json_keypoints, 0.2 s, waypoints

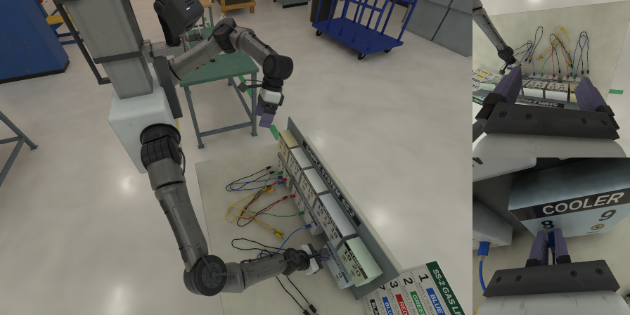R 523 -549 86, 87 1 -49, 1 -100 0, 15. L 400 -165 524, -34 -21 -92, 17 94 -28, 94. Base. Camera 175 -768 1033, 13 66 -74, 96 -26 -6
{"right": {"points": [418.3, -549.5, 144.1, 523.1, -531.5, 85.9, 523.4, -566.1, 86.0]}, "left": {"points": [441.0, -139.8, 633.5, 409.6, -111.4, 507.6, 390.2, -219.0, 539.7]}, "base": [0.0, 0.0, 0.000]}

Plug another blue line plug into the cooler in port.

{"right": {"points": [419.6, -548.8, 143.7, 525.1, -523.3, 86.7, 525.5, -572.9, 86.8]}, "left": {"points": [441.9, -139.9, 633.9, 410.7, -111.6, 507.9, 391.3, -219.2, 540.1]}, "base": [-0.1, 0.0, 0.000]}
